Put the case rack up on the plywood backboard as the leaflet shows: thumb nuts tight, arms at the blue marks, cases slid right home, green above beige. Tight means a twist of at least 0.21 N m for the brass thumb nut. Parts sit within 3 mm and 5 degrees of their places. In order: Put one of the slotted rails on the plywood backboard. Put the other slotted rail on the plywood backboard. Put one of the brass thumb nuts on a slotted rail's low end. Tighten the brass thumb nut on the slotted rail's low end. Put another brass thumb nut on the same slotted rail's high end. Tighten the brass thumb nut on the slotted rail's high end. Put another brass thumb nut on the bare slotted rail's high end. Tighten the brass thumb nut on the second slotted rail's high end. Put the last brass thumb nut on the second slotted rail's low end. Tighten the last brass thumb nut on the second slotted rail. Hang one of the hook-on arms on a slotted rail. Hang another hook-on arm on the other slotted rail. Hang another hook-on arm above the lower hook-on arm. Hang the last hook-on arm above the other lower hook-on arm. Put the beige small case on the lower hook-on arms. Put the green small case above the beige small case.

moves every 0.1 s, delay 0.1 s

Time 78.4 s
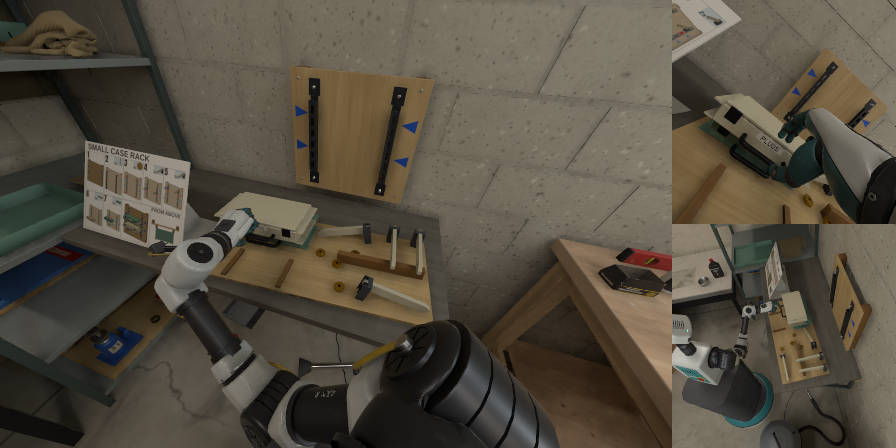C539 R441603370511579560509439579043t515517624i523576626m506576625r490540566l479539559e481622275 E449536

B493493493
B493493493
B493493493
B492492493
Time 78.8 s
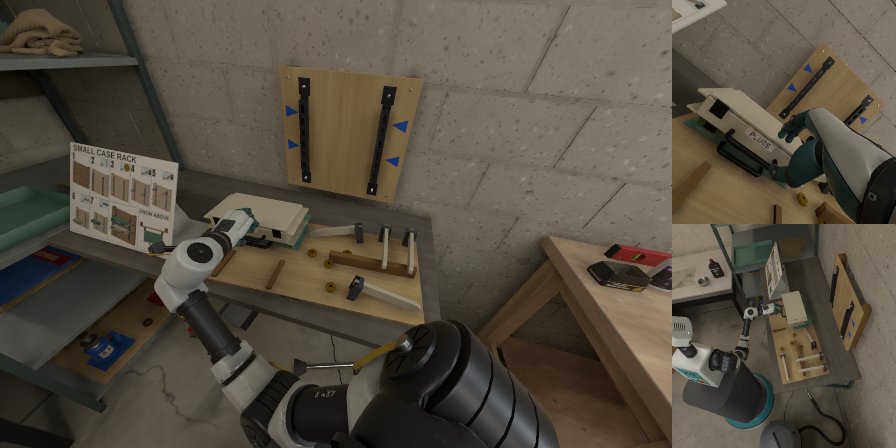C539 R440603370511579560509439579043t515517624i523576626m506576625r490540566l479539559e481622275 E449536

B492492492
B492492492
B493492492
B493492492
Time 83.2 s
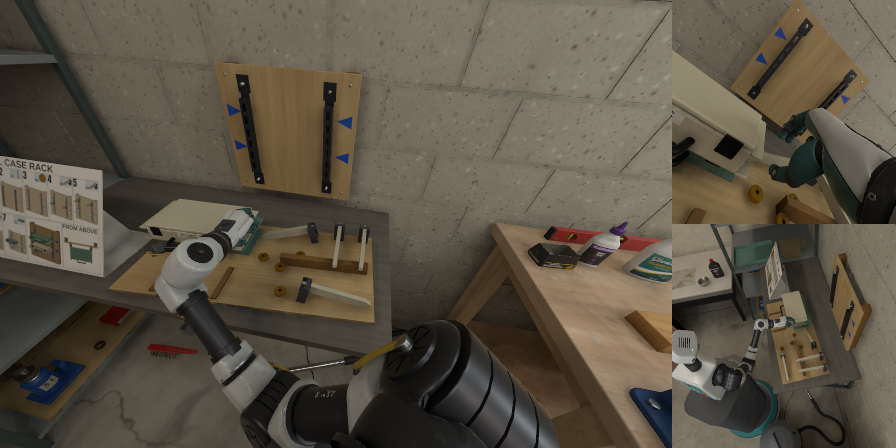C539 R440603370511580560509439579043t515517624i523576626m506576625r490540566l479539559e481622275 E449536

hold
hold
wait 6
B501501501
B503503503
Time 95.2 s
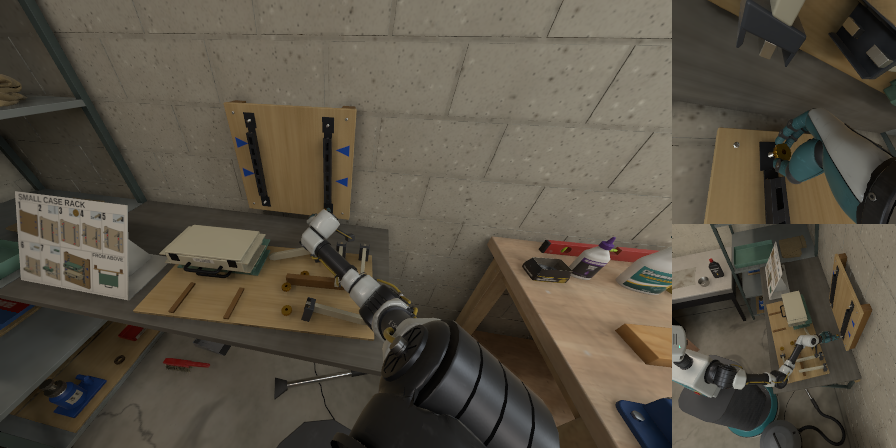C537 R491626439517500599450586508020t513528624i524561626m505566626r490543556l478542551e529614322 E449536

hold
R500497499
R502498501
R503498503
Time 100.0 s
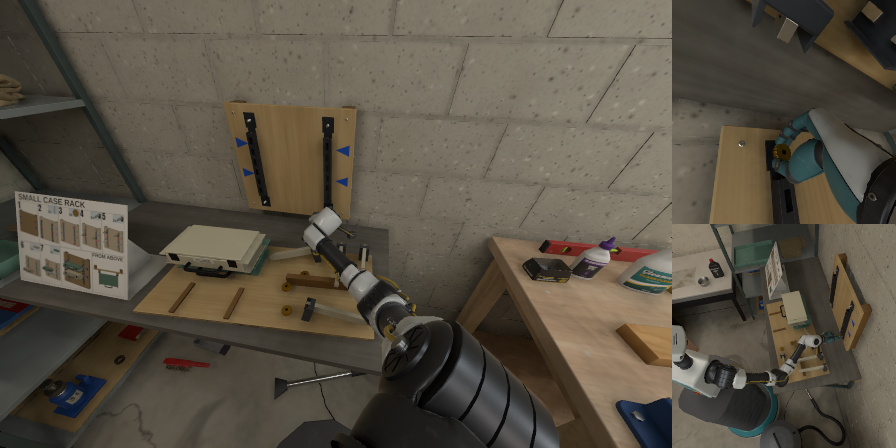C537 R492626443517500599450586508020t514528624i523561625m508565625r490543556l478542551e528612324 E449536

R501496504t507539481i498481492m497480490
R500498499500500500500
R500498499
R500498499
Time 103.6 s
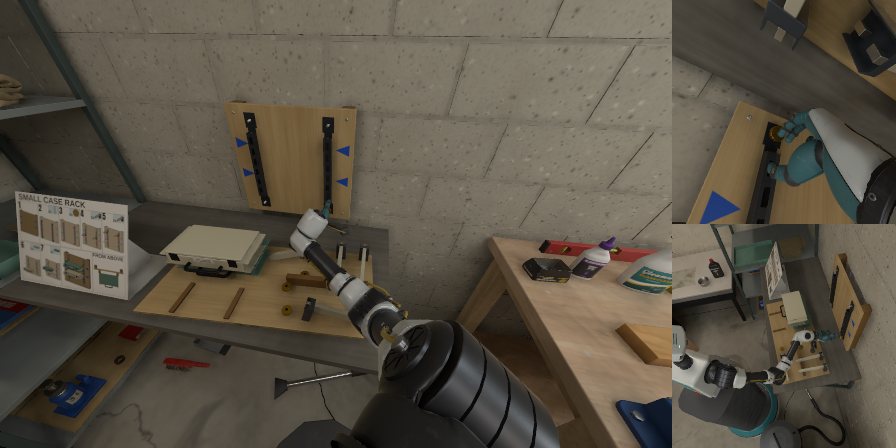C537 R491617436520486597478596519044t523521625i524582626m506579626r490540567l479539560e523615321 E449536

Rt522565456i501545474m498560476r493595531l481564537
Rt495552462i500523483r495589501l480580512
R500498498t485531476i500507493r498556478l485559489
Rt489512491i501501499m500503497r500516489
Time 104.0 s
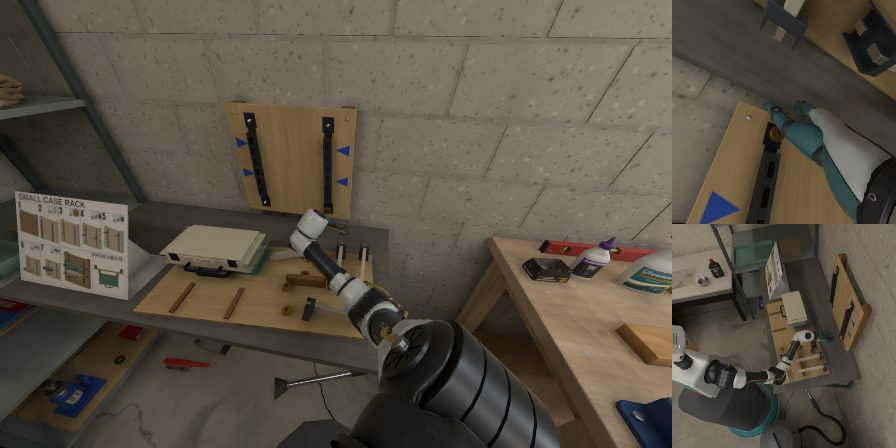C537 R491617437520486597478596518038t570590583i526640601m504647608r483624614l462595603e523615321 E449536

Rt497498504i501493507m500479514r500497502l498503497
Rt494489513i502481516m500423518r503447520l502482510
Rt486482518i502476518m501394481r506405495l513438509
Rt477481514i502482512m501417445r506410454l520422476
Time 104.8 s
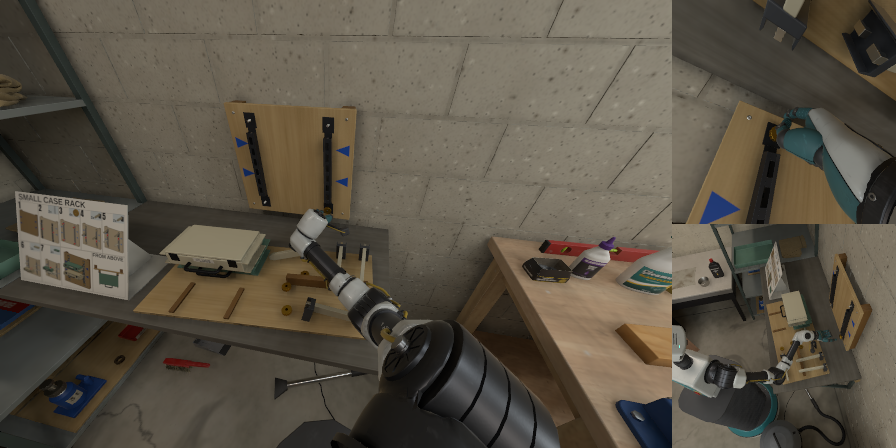C537 R491617436520486597478596519000t535580594i529614620m505539569r490536564l477536562e523615321 E449536

R501498502t499498501l501500497
R502497507500501501500i500499500l500500498
R503497511r500501499l500500498
R502497513t500499500
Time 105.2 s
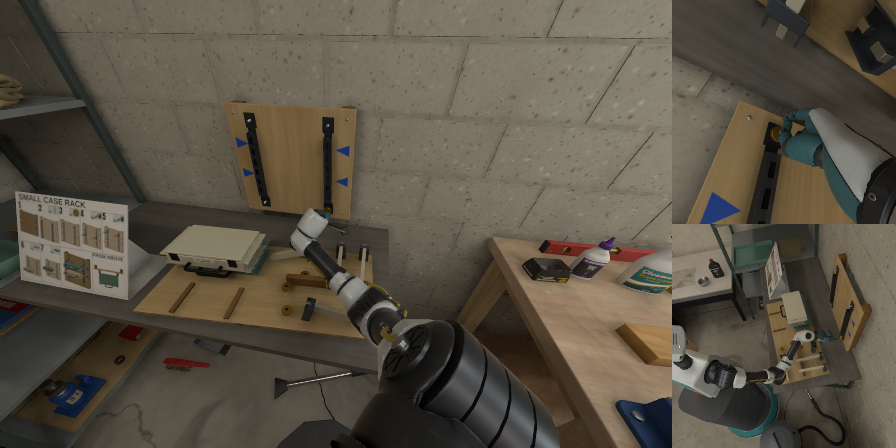C537 R491617438521486597478596519000t533579595i529610622m505540564r490537559l478537556e522614321 E449536

R502497512
R502496509
R499494505
R493490502
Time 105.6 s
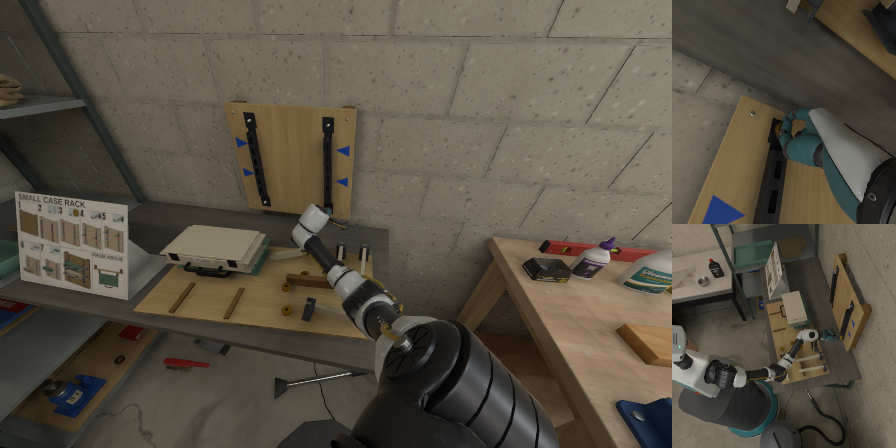C537 R492616443521486597477596519000t533578595i529610622m505540564r490538559l478537555e519611324 E449536

R489486500
R492484499
R496483499500500500500
R500484499
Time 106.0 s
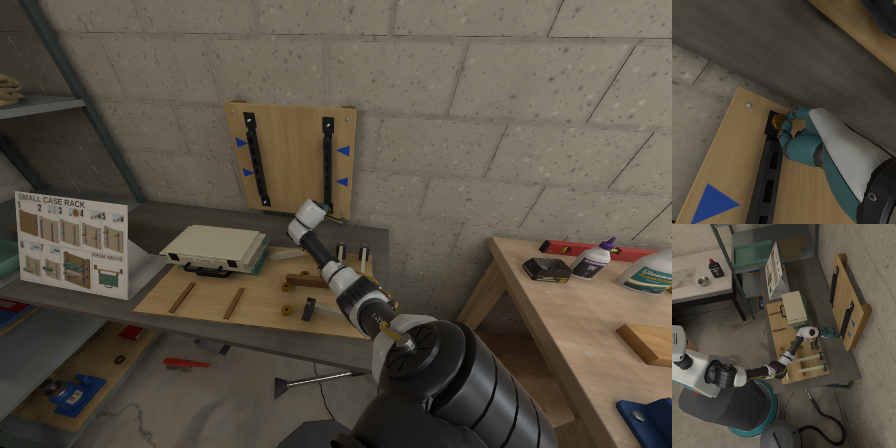C537 R489613444521486597477596518000t533578595i529613620m505540564r490538559l478537555e516610325 E449536

R503485498
R506487497i501494502
R509489497i502493502
R512492497i503493503
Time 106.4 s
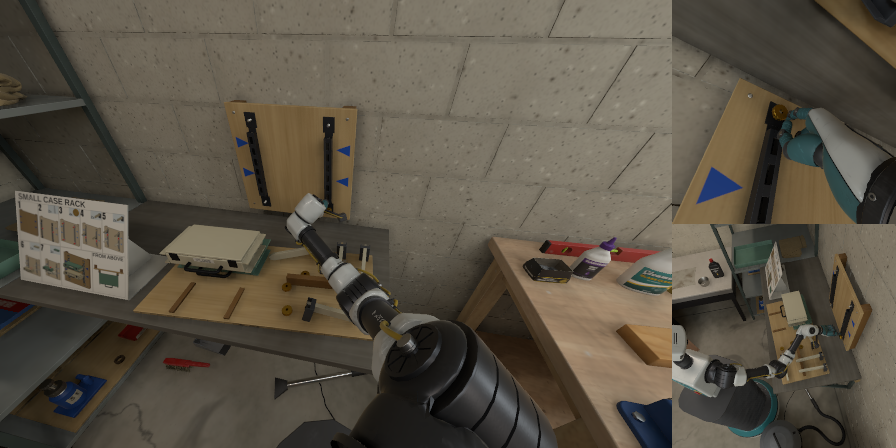C537 R489608444521487597476595518000t533578595i526614620m505540564r490538559l478537555e517609326 E449536

R513497497i503494502
R513501497
R512504497i505500500
R509508497i505501500
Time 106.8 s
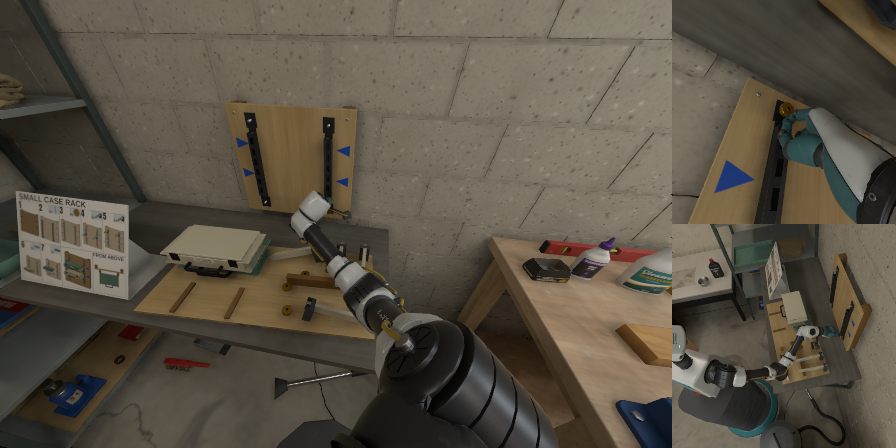C537 R493606444521486597476595519000t533578595i526604623m505540564r490538559l478537555e521609327 E449536

R506510498
R503511498i504507498
R500512498i502510497
R496512499i502511496
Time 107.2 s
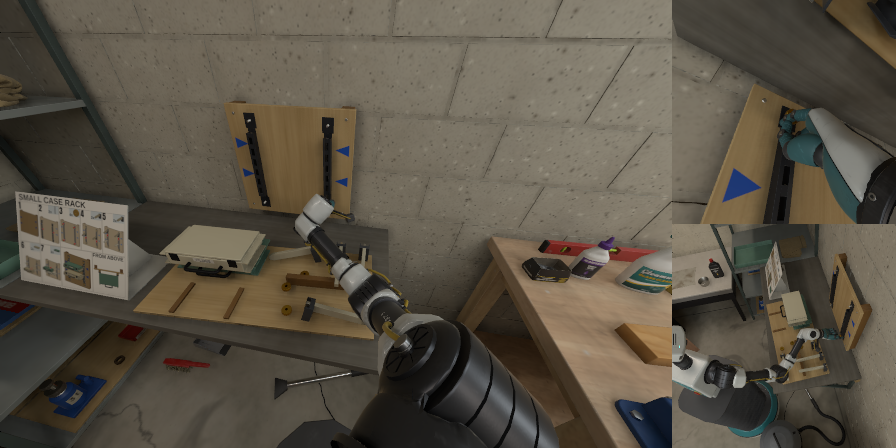C537 R495608444521486597477595519000t533578595i530600625m505540564r490538559l478537555e523610326 E449536

R492511500i502511496
R488508500i500510496
R486504500
R486499500i495505498
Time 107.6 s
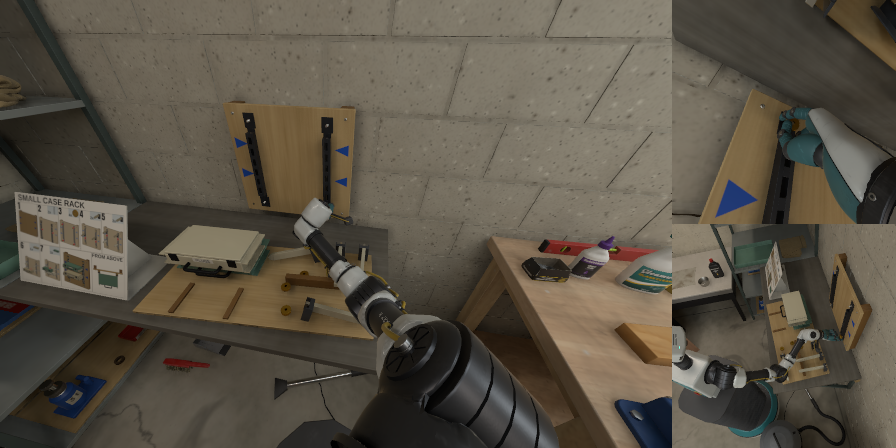C537 R494612444521486597478596518000t533578595i537609621m505540564r490538559l478537555e520610325 E449536

R488494500i494501500
R490491499i493500500
R494488498i493495502
R498486498i493493503
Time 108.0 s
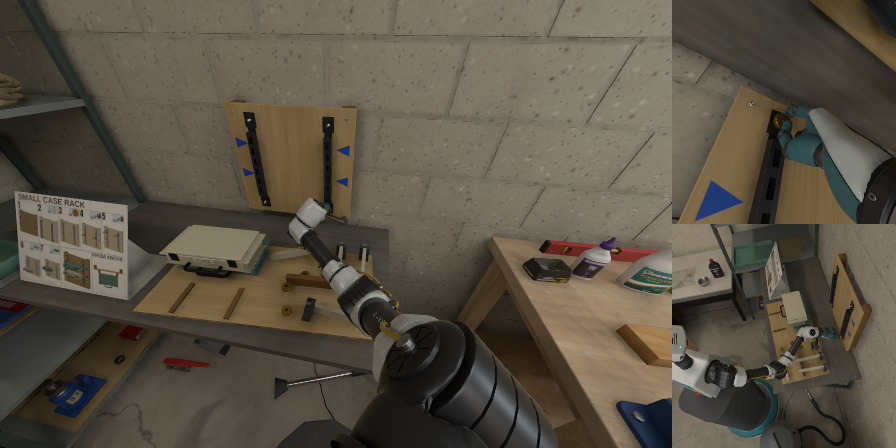C537 R490612444521487597478596518000t533578595i533618617m505540564r490538559l478537555e516610325 E449536

R501487498i494491504
R505487498i497491504
R508490497i498492504
R510493497i499493503
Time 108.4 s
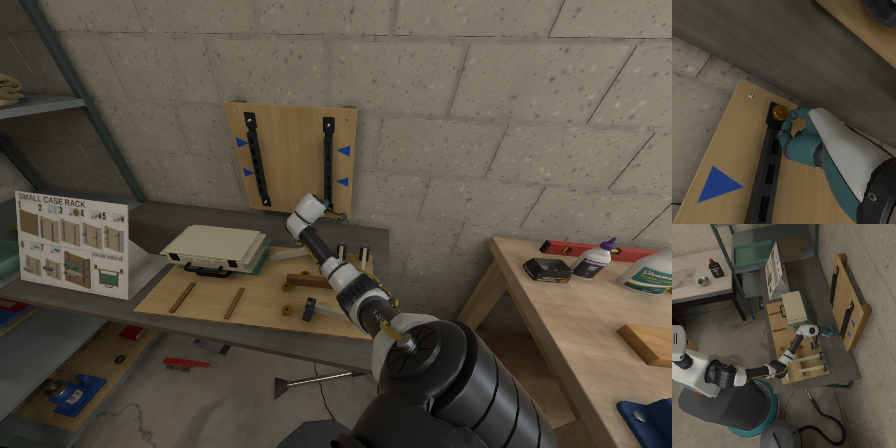C537 R489608444521486597477595518000t533578595i524614619m505540564r490538559l478537555e516609326 E449536

R511498497i501496502
R511500497i504497501
R512503497i506498501
R511508498i507500500
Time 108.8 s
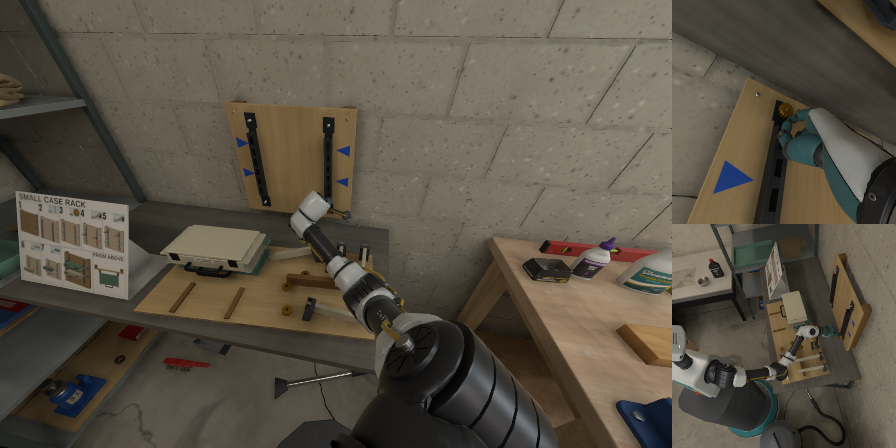C537 R492606444521486597476595519000t533578595i520607622m505540564r490538559l478537555e521609327 E449536

R508511498i507503500
R504513499
R501514500i506505499
R496514500i506509497
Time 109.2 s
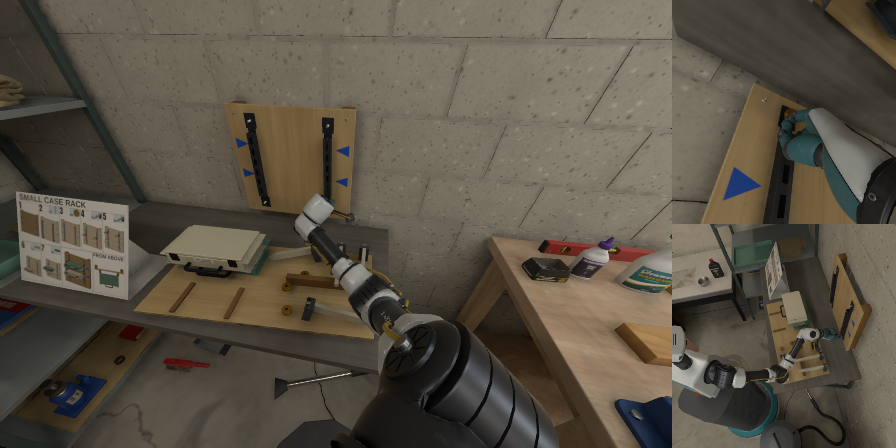C537 R495608444521486597477595519000t533578595i526599625m505540564r490538559l478537555e523610327 E449536

R492512500i504512496
R489509500i503513496
R486505500i500512496
R484501500i497511496
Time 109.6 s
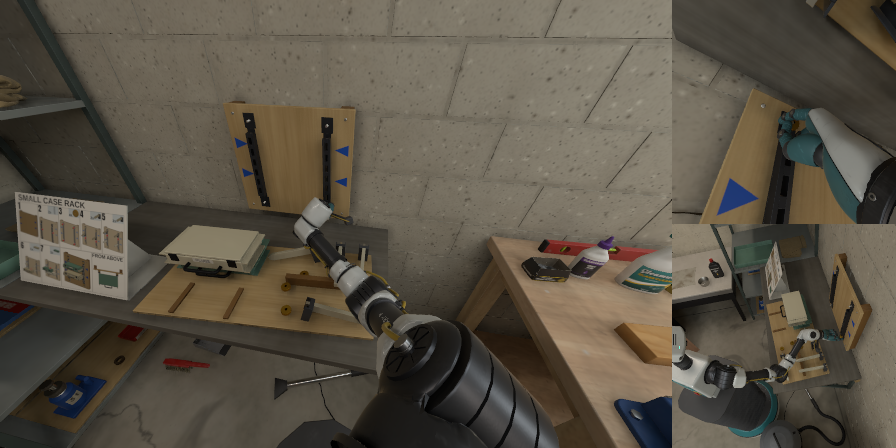C537 R494612444521486597478596519000t533578595i536603623m505540564r490538559l478537555e520610326 E449536

R485495500i494509496
R488491499i492504499
R493488499i493500500
R498487499i494496502
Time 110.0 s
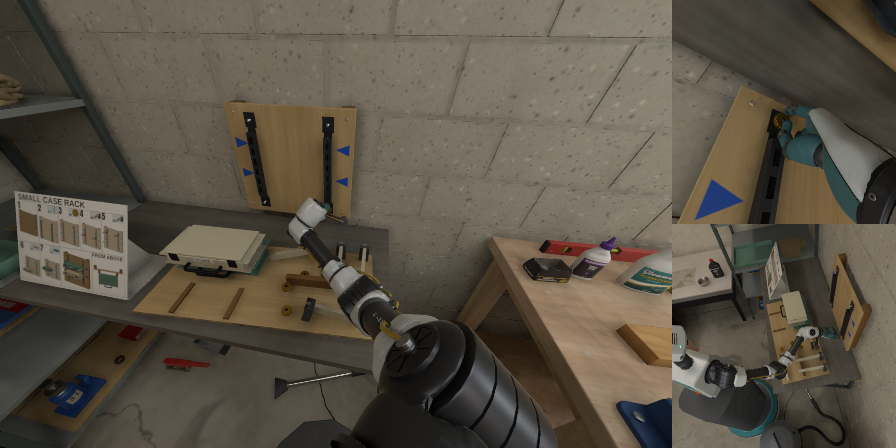C537 R490612444521487597478596518000t533578595i534620616m505540564r490538559l478537555e516610325 E449536

R502488498i495495503
R505489498i497493503
R508490497i499491504
R510492497i500491504
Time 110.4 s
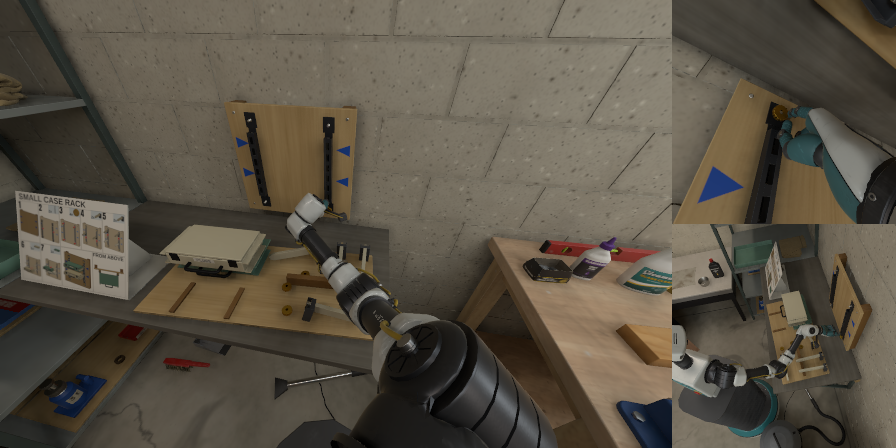C537 R489608444521487597477595518000t533578595i526620617m505540564r490538559l478537555e516609326 E449536

R512496497i503491504
R513499497i505494503
R513503497i507494503
R512508497i508496502
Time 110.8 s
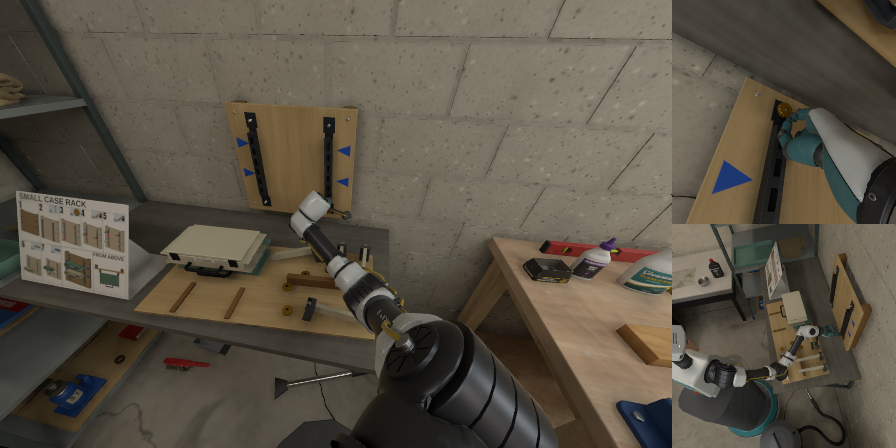C537 R493606444521486597475595519000t533578595i521610621m505540564r490538559l478537555e521609327 E449536

R508509498i507500500
Ri505501500
Ri504503499
R500502498i503504499
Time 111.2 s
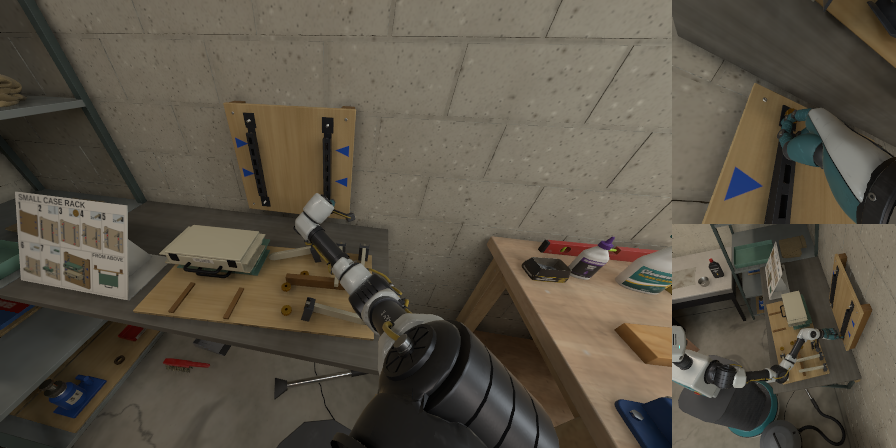C537 R495608444521486597476595519000t533578595i528601624m505540564r490538559l478537555e523609326 E449536

R500502498i502506498
Ri502508497
R500506498i501509497
R499510498i501510497
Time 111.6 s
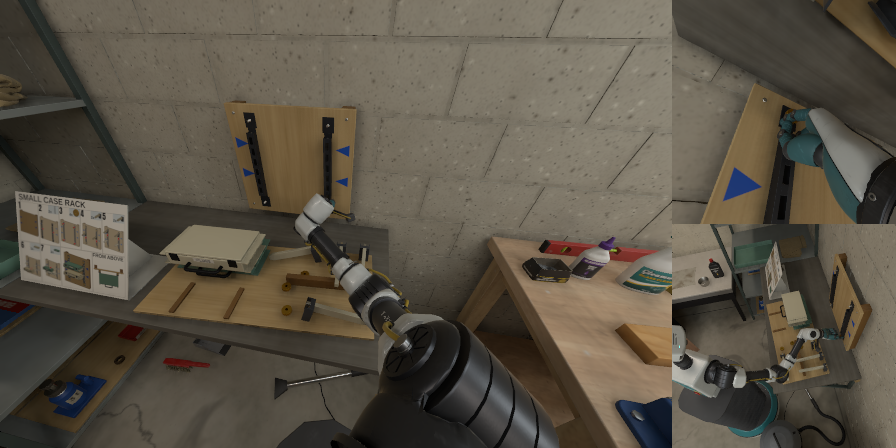C537 R495608444521486597477595519000t533578595i530601624m505540564r490538559l478537555e523609326 E449536

R497512498i501510497
R493511499i500511496
R489509500i497511496
R486506500i495511495
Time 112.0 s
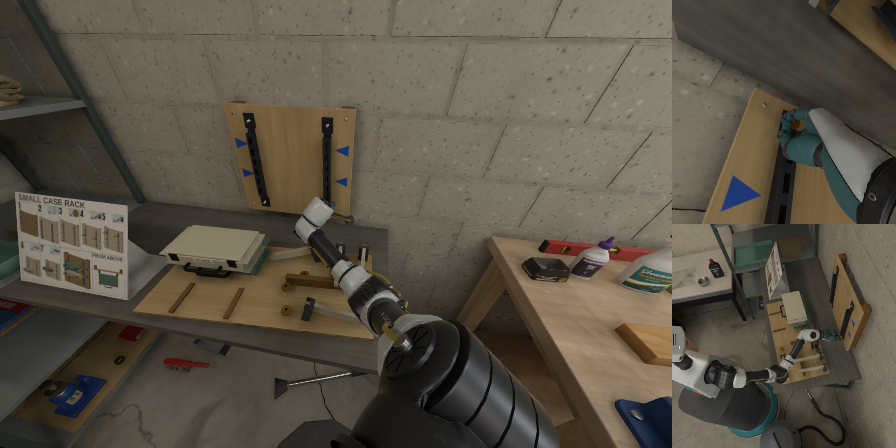C537 R495611444521486597478596519000t533578595i534605623m505540564r490538559l478537555e521610326 E449536

R485502499i493510496
R487496499i493505498
R490492499i495502499
R494491499i497496502
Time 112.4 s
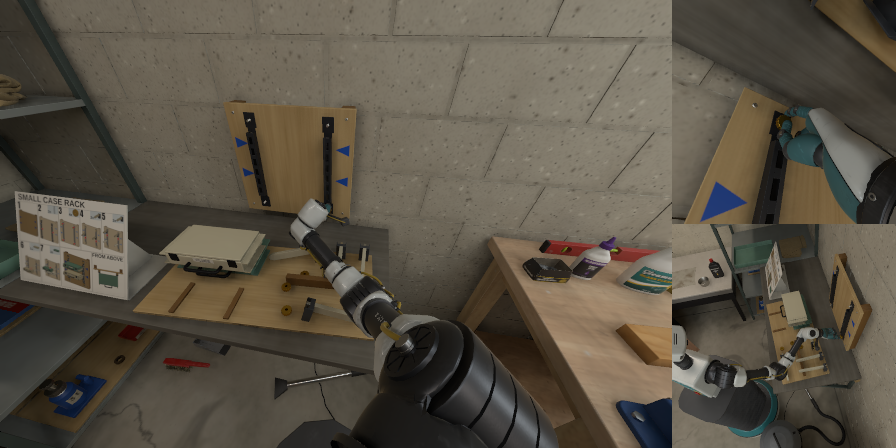C537 R491612444521486597478596519000t533578595i529620617m505540564r490538559l478537555e517610325 E449536

R497490499i500492504
R500489499i502494503
R503488498i502495502
R506488498i502494503
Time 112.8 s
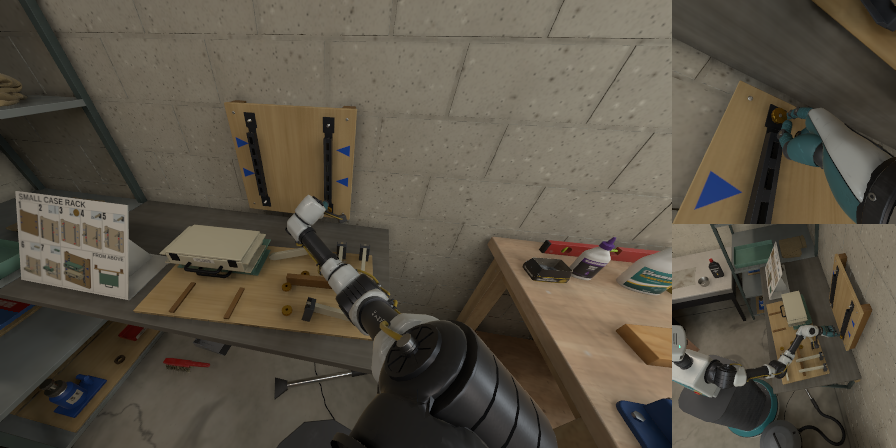C537 R489610444521487597477596518000t533578595i527617618m505540564r490538559l478537555e516609326 E449536

R509490497i502489505
R512492496i503488505
R514497496i504490504
R514501497i506494502
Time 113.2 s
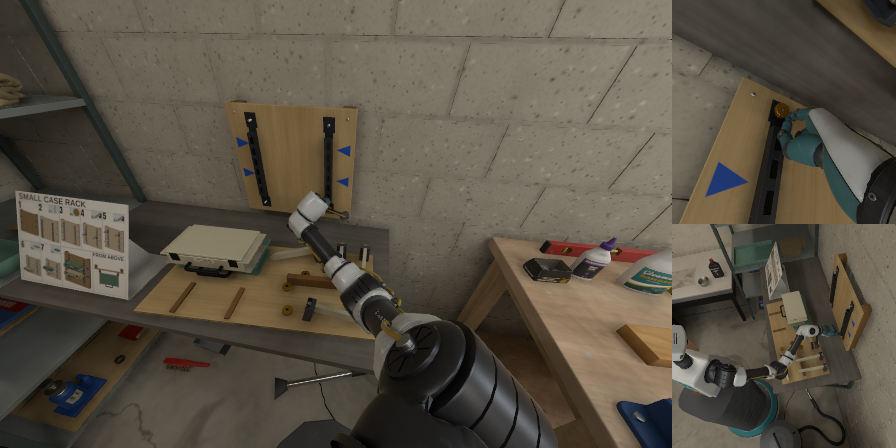C537 R491606444521487597475595519000t533578595i523610621m505540564r490538559l478537555e519609326 E449536

R511506498i505497501
R507508498i505499500
R504509498i504501499
R501509498i503504498
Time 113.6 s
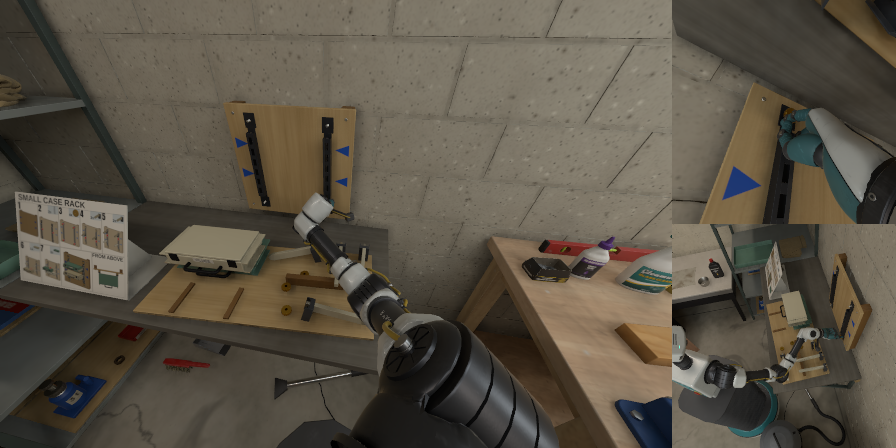C537 R495608444521486597477595518000t533578595i529600625m505540564r490538559l478537555e522609326 E449536

R498509499i502507498
R494509499i501509498
R490507500i499510497
R487505500i498510497
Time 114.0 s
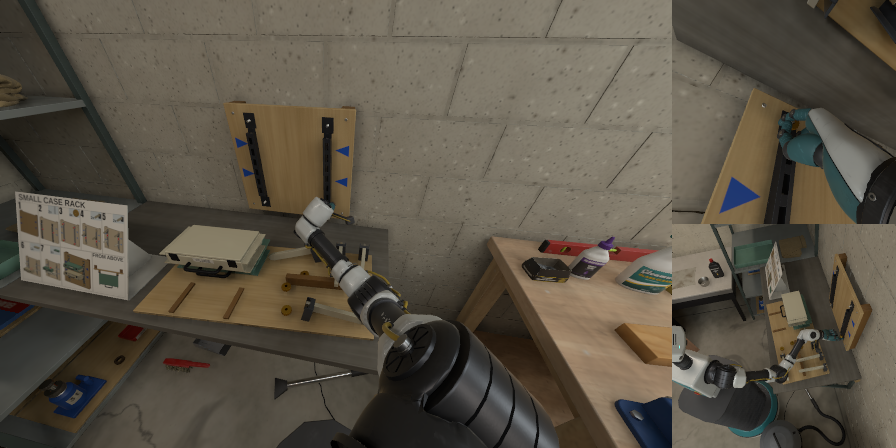C537 R495611444521486597478596519000t533578595i533599624m505540564r490538559l478537555e522610326 E449536

R486501500i496511496
R485496500i494511496
R487490500i492507498
R490488499i493504499
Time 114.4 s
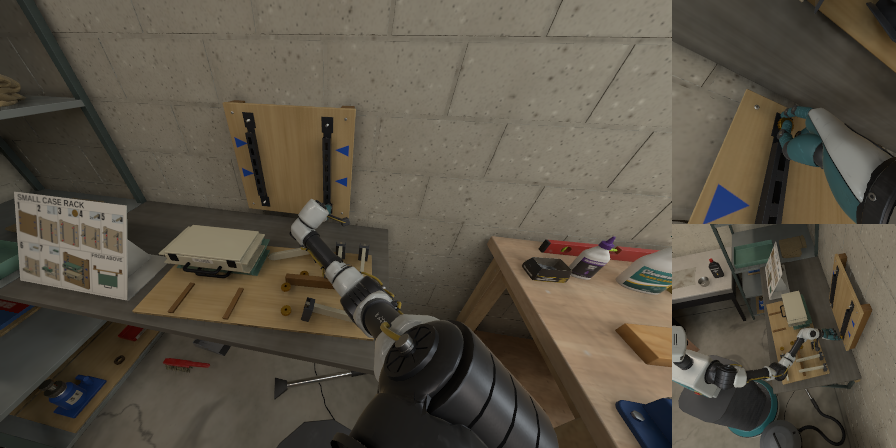C537 R491613444521487597478596518000t533578595i535614619m505540564r490538559l478537555e517610325 E449536

R496486499i494501500
R500488498
R504488498i499497501
R506489498i499495502
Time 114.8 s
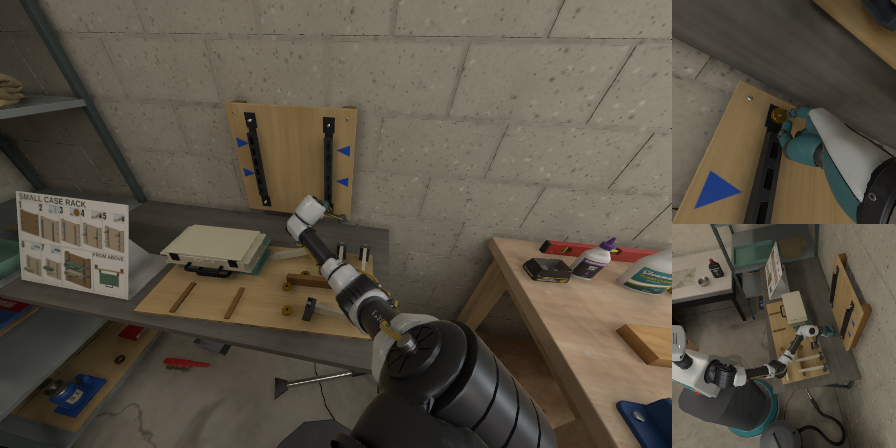C537 R489609444521487597477596518000t533578595i526620617m505540564r490538559l478537555e516609326 E449536

R508491497i500494503
R510493497i502492504
R512496496i504491504
R514499497i507491504
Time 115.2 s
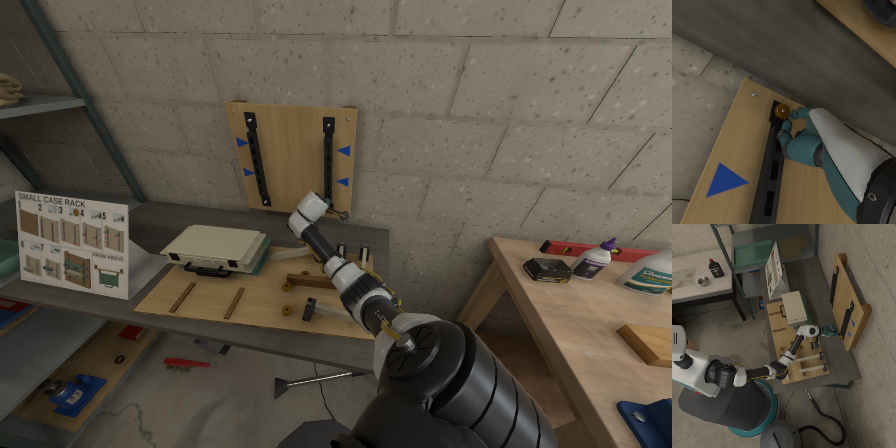C537 R491607444521487597476595518000t533578595i521618618m505540564r490538559l478537555e519609326 E449536

R514504497i509490504
R513508498i512491504
R512511499i513492503
R510514501i514496502
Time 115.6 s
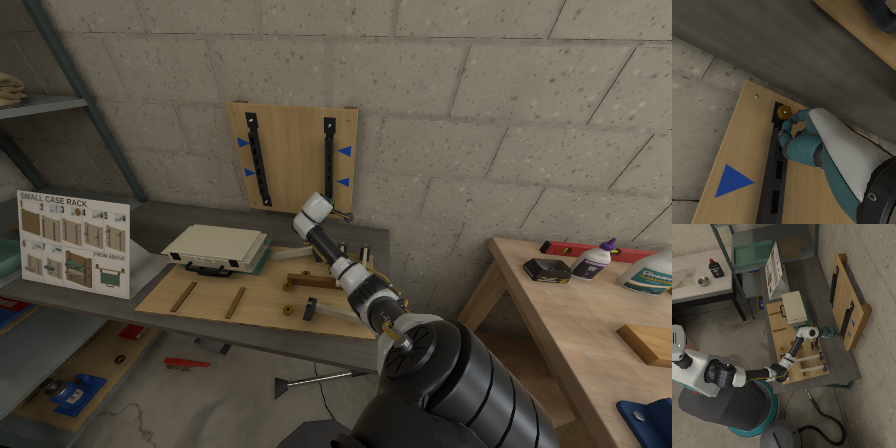C537 R494607443520486597473595519000t533578595i518606622m505540564r490538559l478537555e524609327 E449536

R502515500i509500500
R494511500i506503499
R489506499i505506498
R488504499i502508498
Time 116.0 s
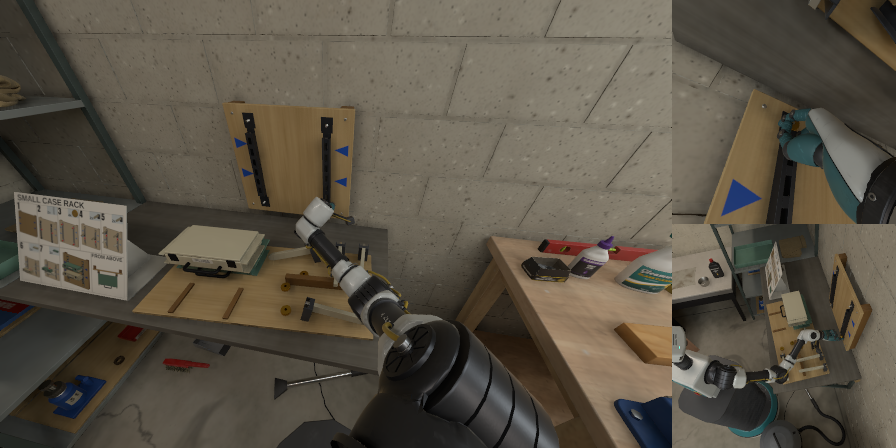C537 R495612444521487597477596518000t533578595i533596625m505540564r490538559l478537555e522610325 E449536

R490503499i499512497
Ri495510498
Ri493511497
Ri492511497
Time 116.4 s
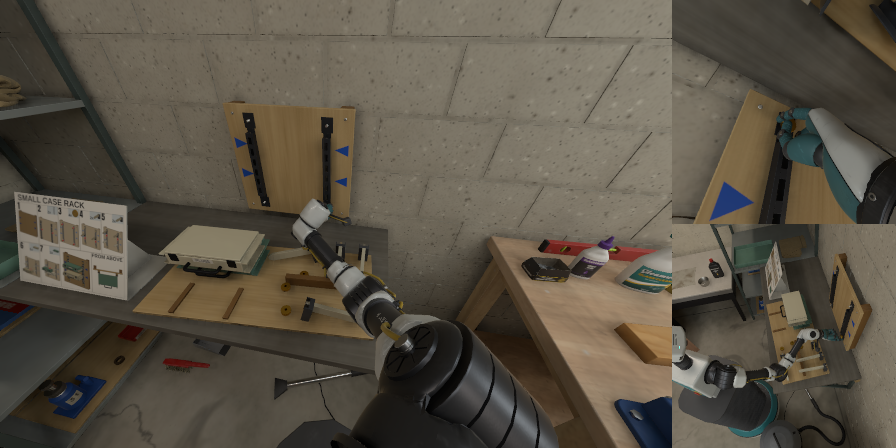C537 R493613444521486597479596519000t533578595i539603623m505540564r490538559l478537555e519610325 E449536

Ri491511497
R498498498i490511497
R505495496i489509497
R509494492i489506498
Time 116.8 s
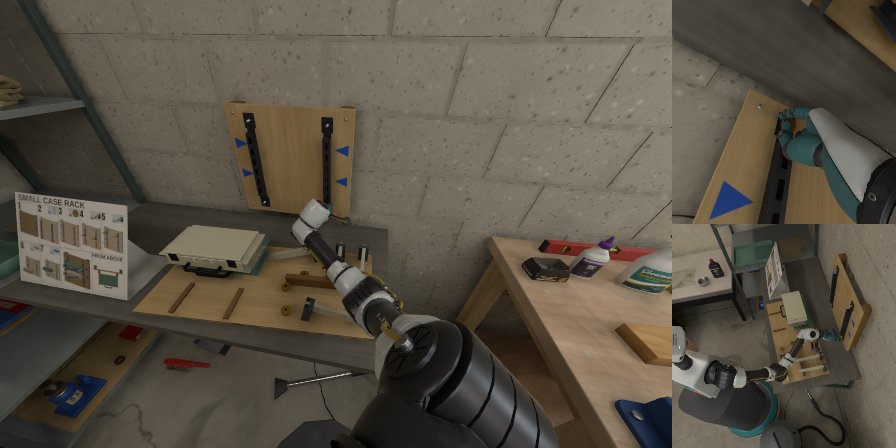C537 R493613444521486597479596518000t533578595i537611620m505540564r490538559l478537555e519610325 E449536

R512495487i492500500
R509498481i495496502
R504498478i498494502
R500499481i503494503
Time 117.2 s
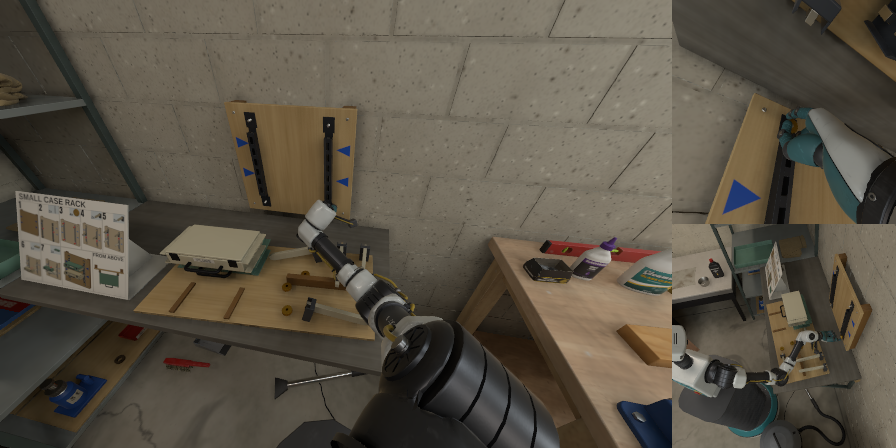C537 R497612439521486597477596518000t533578595i525617618m505540564r490538559l478537555e528612323 E449536

Ri504495502
hold
R500499499
hold
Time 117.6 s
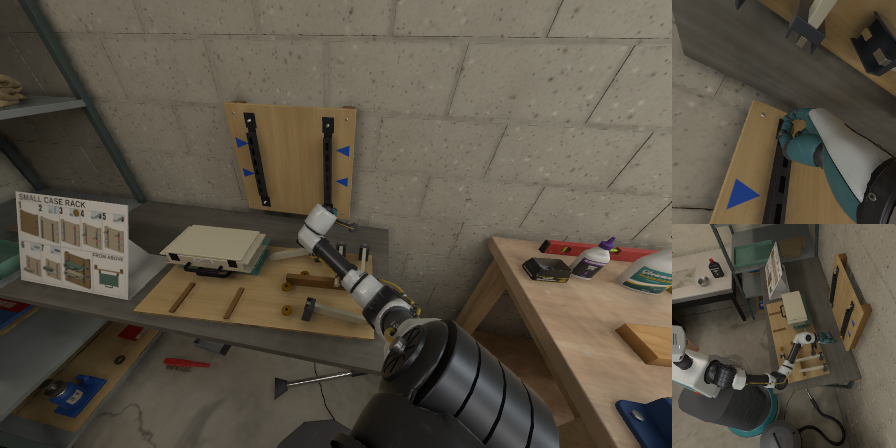C537 R497612435521487597477596518000t533578595i528610621m505540564r490538559l478537555e531614322 E449536

R500498498
Rt500494508i500499501m500499505
Rt497472524i498498502m500499522r500500501
Rt491443531i496497503m500526553r500501503l501501501
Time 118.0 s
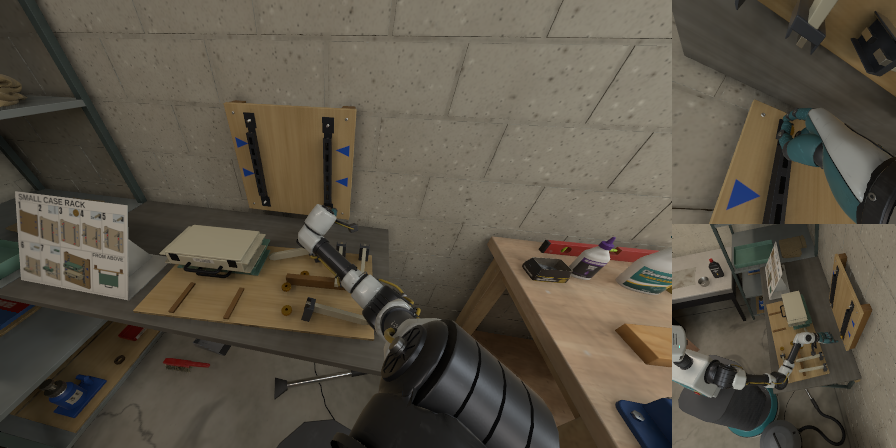C537 R497612435521487597477596518000t533575599i528610622m505539567r490538559l478537555e531614322 E449536

Rt487428522i496496502m501559555l501501503
Rt486439507m501558536r500502505
Rt490462497m501539509r500501504
Rt494481496m501519500r500501503l500500501
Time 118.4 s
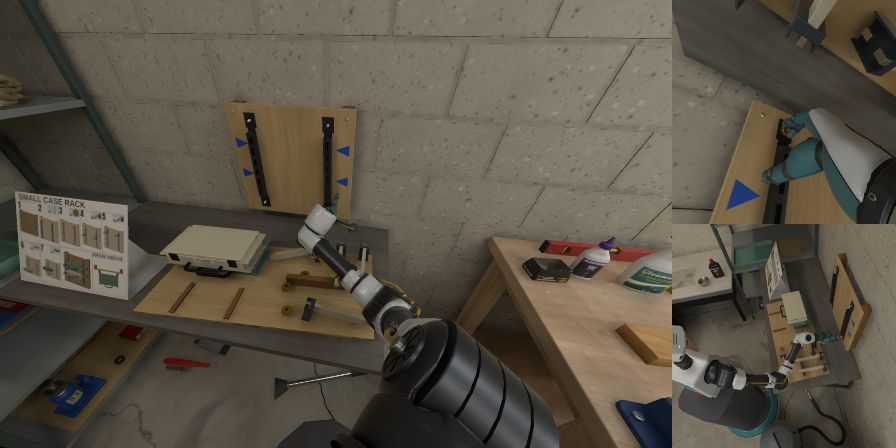C537 R497612435521487597477596518083t519500626i524603625m506593626r490539563l478538557e531614322 E449536

Rl501500501
Rr500501501l501501501
R498501498499500500500t500511501i500493500m500489500l501501501
R493508497496500498500t500516502i500490500m500489500r500500501l500501501
